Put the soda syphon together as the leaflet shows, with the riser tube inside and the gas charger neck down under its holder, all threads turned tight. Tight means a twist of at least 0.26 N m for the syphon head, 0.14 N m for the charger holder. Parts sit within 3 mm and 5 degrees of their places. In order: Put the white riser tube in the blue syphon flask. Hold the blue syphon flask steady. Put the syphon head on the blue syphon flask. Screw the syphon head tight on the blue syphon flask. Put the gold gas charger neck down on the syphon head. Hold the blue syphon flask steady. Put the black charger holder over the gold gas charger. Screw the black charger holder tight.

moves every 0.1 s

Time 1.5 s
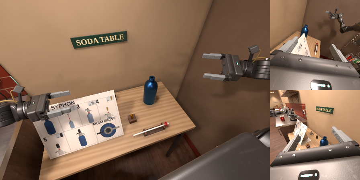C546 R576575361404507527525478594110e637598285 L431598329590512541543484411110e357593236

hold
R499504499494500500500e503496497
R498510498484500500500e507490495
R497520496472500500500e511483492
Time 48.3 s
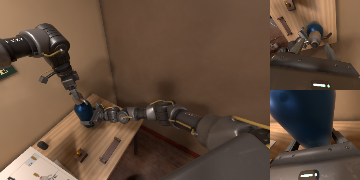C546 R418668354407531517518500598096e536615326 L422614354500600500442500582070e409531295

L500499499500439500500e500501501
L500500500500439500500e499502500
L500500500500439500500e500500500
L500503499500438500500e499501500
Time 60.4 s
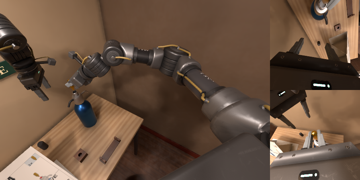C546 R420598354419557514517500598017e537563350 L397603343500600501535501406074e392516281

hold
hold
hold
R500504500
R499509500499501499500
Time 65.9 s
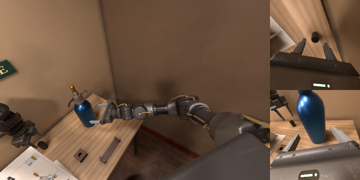C546 R438656351407531517518500598110e562613331 L367665311501600500470500595060e359564259

R489506502 L500513501
R477512505500501501500 L500525501500499501500
R467518506 L500533500
R467519506 L499529500
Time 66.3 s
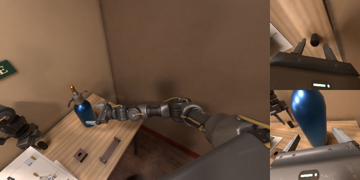C546 R429661352406531517518500598110e554615329 L367673311500600500469500595060e361569260

R470517505 L500525499
R475514504 L500519500500500500500
R480511504 L500511499
R485509503500500500460 L500504500500500500460
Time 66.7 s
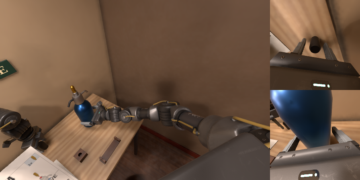C546 R420666354406531517518500598110e540617326 L367680311500600500469500595060e363574262

R491505502500500500460 L500500500500500500460
R496502501500500500460 L501499500500500500460
R500500500500500500460 L501499500500500500460
R500500500500500500490 L501500500500500500468
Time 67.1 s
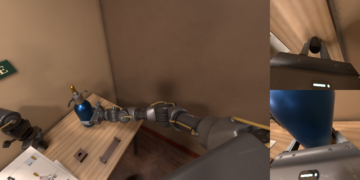C546 R418667355406531517518500598096e537617325 L367680311500600500469500595032e363574262

R500500500500500500490
R500500500500500500490 L500500500
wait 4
L500489500
L501478500
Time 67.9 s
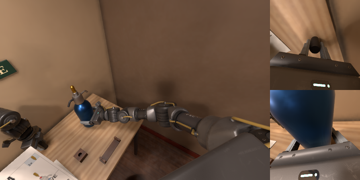C546 R418667354406531517518500598096e537617325 L367678311500600500469500595032e363574262

L503466502500496500500
L508461503500491500500
L517453509500483500500e497473502
L526448513500478500500e502470510
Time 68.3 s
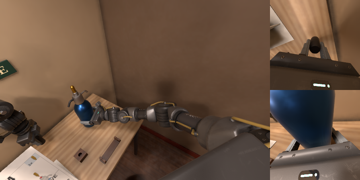C546 R418668355406530517518500598096e537617325 L371662314500600501455499589032e360566260

L532445518499475500500e508469515
L534444520499473500500e513461521
L533445522499472499500e517453523
L532445523500472500500e521451523
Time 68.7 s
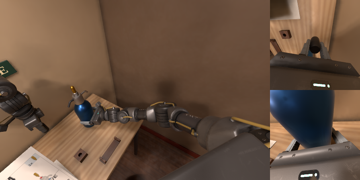C546 R418668354406530517518500598096e536617324 L382644320500600500430500571032e364551267

L531447523500472500500e525454522
L531446524500472500500e528456521
L531446526500472499500e533454521
L532446528500472499500e537455520
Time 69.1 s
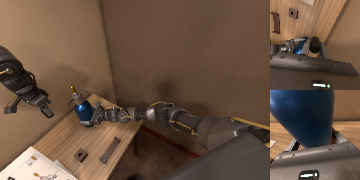C546 R418668354406530517518500598096e537617324 L396620331500600500407500537032e374534275

L532448528500472500500e541458519
L532449529500473500500e543465519
L533450530500473500500e548468519
L534453531500473500500e553473519
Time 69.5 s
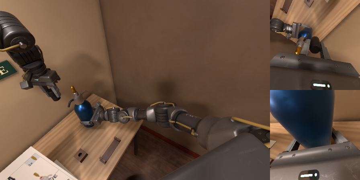C546 R418668355406530517518500598096e536617324 L406603340500600500400500506032e391519282

L535458531500473500500e557477518
L534465530500474500500e557487519
L528480524500477500500
L521495518500481500500
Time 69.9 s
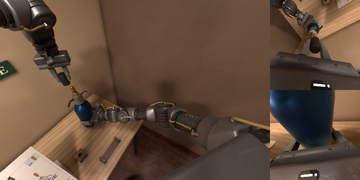C546 R418668354406530517518500598096e536617324 L420589352500600499405500469032e412513289

L510509509500489500500
L503515504
L500512500501499500500
hold
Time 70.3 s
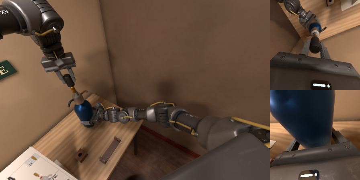C546 R418668354406530517518500598096e537617324 L422594354500600500408500462032e415517292

hold
hold
hold
L499504500
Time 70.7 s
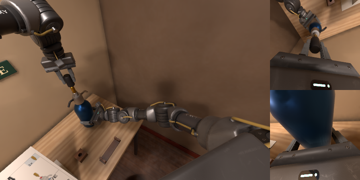C546 R418668354406530517518500598096e536617324 L422594354500600500408500462032e414517292

L499508499
L499513499501501500500
L499516499502501500500
L500519499503500500500
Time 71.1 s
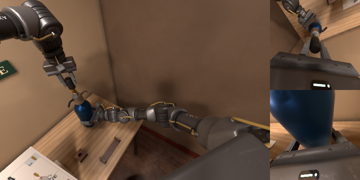C546 R418668354406530517518500598096e536617324 L422599354500600502407500463032e411519292

L500519498504500500500
L500516498505500500500
L500512497505500500500
L501508498
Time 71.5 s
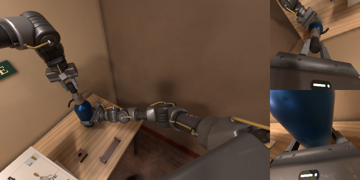C546 R418668355406530517518500598096e537617324 L422605353500600508407503463032e404523290

L501506499502502501500
L501504501500516502500
L500503502500531503500e506493500
L499502503499540503500
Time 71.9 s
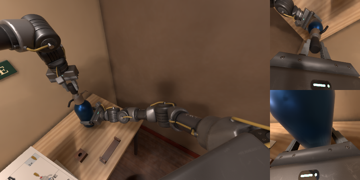C546 R418668355406530517518500598096e536617325 L422606353499600508402501480032e403522290

L499502503498543503500
L500502504496543502500
L500500503495542502500
L500499502495537501500e516502506
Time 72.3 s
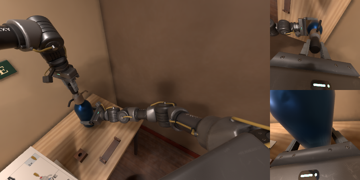C546 R418668355406530517518501598096e537617324 L422607354500600503409499542032e409520291

R500500500 L500499501496533501500
L499501499497524500500e506505504
L500501499499517500500
L500500499500508500500
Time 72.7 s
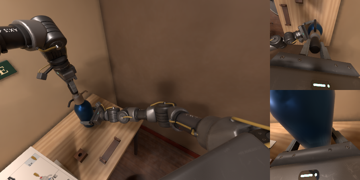C546 R418668354406530517518500598096e536617324 L422607354500600499425501566032e412522293

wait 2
L500500500500500500500
hold
L500501500
L500503500
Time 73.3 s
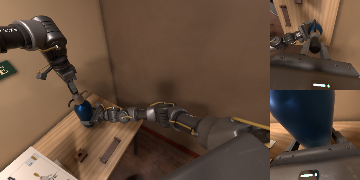C546 R418668355406530517518500598096e536617324 L422607354500600500427500568032e412521293

L500504500
hold
L500502500500507500500
L500502500500520500500e499502500
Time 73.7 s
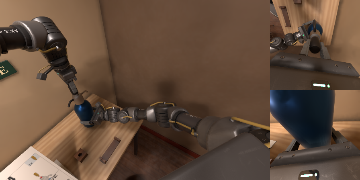C546 R418668355406530517518500598096e536617325 L422607354500600500428500570032e412522293

L500502500500537500500e499502500
L500501500500552500500e498502500
L500501500500561500500e499501500
L500501500500564500500e499501500
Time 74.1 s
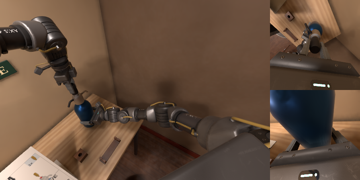C546 R418668355406530517518500598096e536617324 L422608354500600500481500598032e412522293

L500501500500564500500e500500500
L500501500500564500500e500499500
L500501500500565500500e500499500
L500501500500565500500e500499500
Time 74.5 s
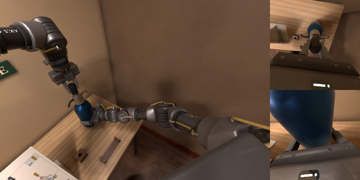C546 R418668355406530517518500598096e536617324 L422608354500600500569500572032e412522293

L500501500500565500500e500500500
L500501500500565500500e500500500
L500501500500565500500e500500500
L500501500500564500500e500500500
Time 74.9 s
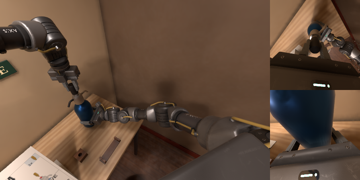C546 R418668355406531517518500598096e537617325 L422607354500600500600500495032e412521293

L500501500500564500500e500500500
L500501500500564500500e500501501
L500501500500564500500e500501501
L500501500500564500500e500501501
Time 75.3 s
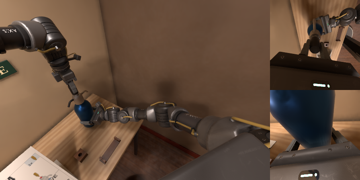C546 R418668355406531517518500598096e537617325 L422607354500600500563500422032e411521293

L500501500500565500500e500500500
L500501500500565500500
L500501500500556500500e503495499
L500500500500539500500
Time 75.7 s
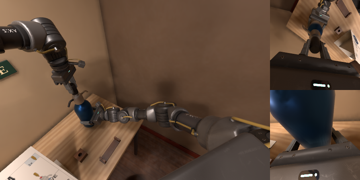C546 R418668355406531517518500598096e536617325 L422607354500600500489500401032e412520292

L500500500500521500500
L500500500500509500500
hold
hold
L500501500500500500516
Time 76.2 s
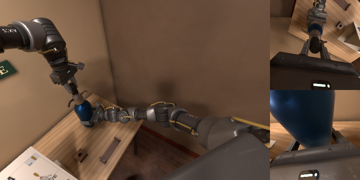C546 R418668355406531517518500598096e537617325 L422607354500600500477500403032e412519292

hold
hold
hold
L500499500500498500500
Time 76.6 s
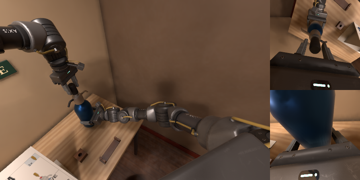C546 R418668354406531517518500598096e537617325 L422608354500600500477500403048e412519292

L500499500500489500500
L500499500500477500500
L500500500500460500500
L500500500500447500500
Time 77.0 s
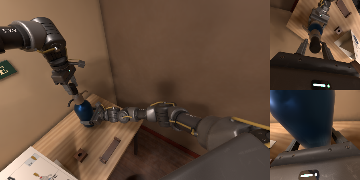C546 R418668355406531517518500598096e537617325 L422607354500600500496500400048e412521292

L500500500500440500500
L500500500500438500500
L500500500500437500500e497510502
L500500500500437500500e498505501
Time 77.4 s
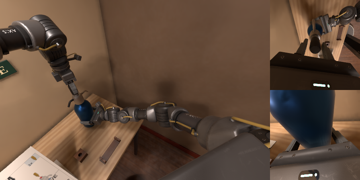C546 R418667354406531517518500598096e537617325 L422608354500600500575500434048e410525293

L500500500500437500500e499502500
L500500500500437500500e500498499
L499500500500437500500
L500499500500438500500e501499500
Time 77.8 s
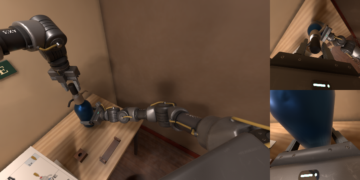C546 R418668355406531517518500598096e537617325 L422608354500600501599500511048e410526294

L500500499500438500500e501499500
L500500499500438500500e501498500
L500500500500437500500e501500500
L500499500500437500500e502500501
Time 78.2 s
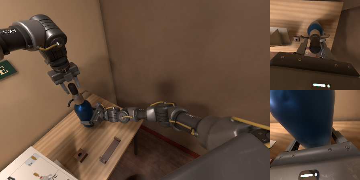C546 R418668355406531517518500598096e537617325 L422608354500600500559500580048e410526294

L500500500500437500500e502500501
L501500500500438500500e501500500
L500500500500437500500e501501501
L500500500500437500500e501500500
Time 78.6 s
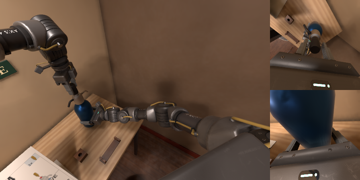C546 R418668355406531517518500598096e537617325 L422608354500600500492500600048e410526294

L500500500500436500500e501500500
L501500499500437500500e501499500
L500499500500437500500e500500500
L500500500500438500500e499501500
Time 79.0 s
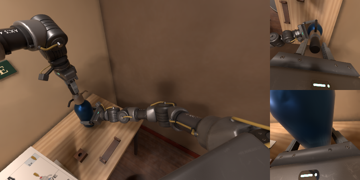C546 R418668355406531517518500598096e537617325 L422607354500600500415500552048e411526294

L500500500500437500500e499501500
L500500500500441500500e500500500
L500500500500454500500
L500500500500472500460
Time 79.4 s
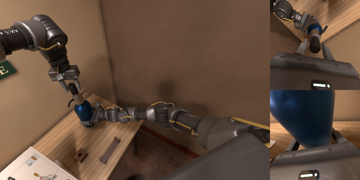C546 R418668355406531517518500598096e537617324 L422608354500600500401500485048e411526294

L500500500500488500460
L500500499500496500460
L500500499500500500468
L500500499500503500500
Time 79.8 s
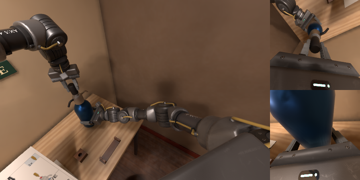C546 R418668354406531517518500598096e537617324 L422608354500600500405500468032e410527294

L500500500500513500500
L500500500500527500500
L500500500500543500500e504489498
L500500499500554500500
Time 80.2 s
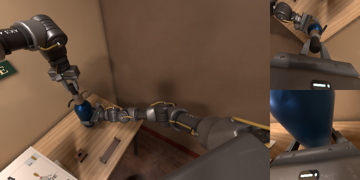C546 R418668355406531517518500598096e536617324 L422608354500600500400500499032e411525294

L500501499500560500500
L500501499500561500500e502495499
L500501500499562500500
L499501500500562500500e500501501
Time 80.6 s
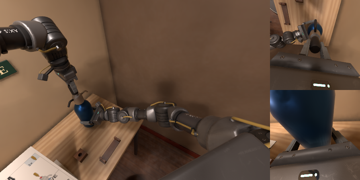C546 R418667355406531517518500598096e537617325 L422607354500600500430500571032e412522293

L499501500500562500500e499501500
L499501500500562500500e497503500
L499501500500562500500e500500500
L500501500500562500500e499501500
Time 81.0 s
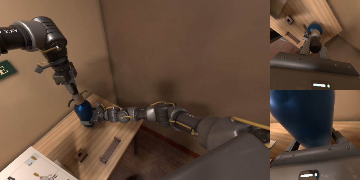C546 R418668355406531517518500598096e536617325 L422608354500600500504500600032e412522293

L499501500500563500500e500500500
L499501500500561500500e500499500
L499501500500562500500e500499500
L500501500500562500500e499501500
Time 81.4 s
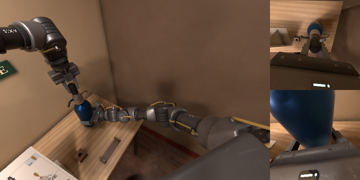C546 R418668355406531517518500598096e536617325 L422608354500600500576500565032e411521293

L500501500500563500500e499501500
L500501501500562500500e500500500
L500501500500562500500e500500500
L500501500500563500500e500500500
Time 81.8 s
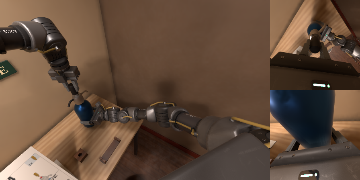C546 R418668355406531517518500598096e536617325 L422608354500600500599500489032e411521293

L500501501500563500500e499501499
L500501501500562500500e500502500
L500501500500562500500e500501500
L500501500500563500500e500500500
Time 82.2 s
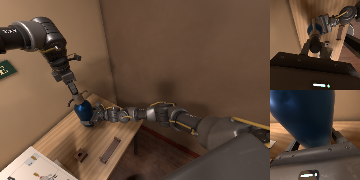C546 R418667355406531517518500598096e537617325 L422608354500600500560500420032e411521293

L500501500500562500500e501499500
L501501500500559500500
L501501500500545500500
L501501500500530500500
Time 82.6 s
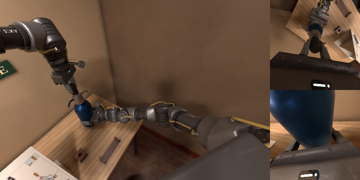C546 R418667355406531517518500598096e537617325 L422608354500600500489500401032e412520292

L500501500500514500500
hold
hold
hold
L501501500500499500516
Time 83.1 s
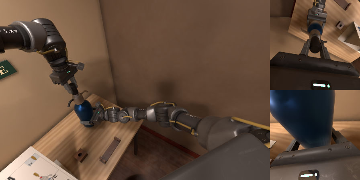C546 R418667355406531517518500598096e537617325 L422608354500600500476500403032e413519292

hold
hold
hold
hold
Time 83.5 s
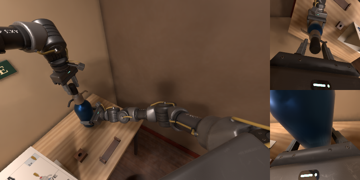C546 R418667354406530517518500598096e537617324 L422608354500600500477500403048e413519292

hold
L499499500500494500500
L499499500500484500500
L500499500500469500500
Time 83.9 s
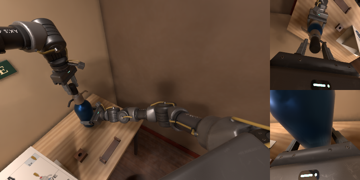C546 R418667355406531517518500598096e537617324 L422608354500600500489500401048e413520292

L501500500500453500500
L500500500500442500500
L500500500500438500500
L500500500500438500500
